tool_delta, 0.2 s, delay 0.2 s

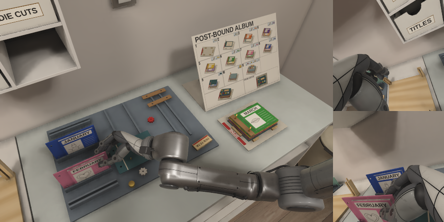R -196 601 352, -77 53 -37, -49 -10 86, 9, tips 16 38 135, 25 64 136, 6 63 136, -12 64 132. L -396 307 125, 0 100 0, 81 0 -59, 104, tips 9 10 133, 25 -112 135, 7 -113 135, -11 -113 131. Base. Camera 1473, 0 74 67, 100 0 0

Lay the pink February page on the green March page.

R500500500500500500491t501511497i499491498m500494498r500491500 L500500500500500500500 B500500500
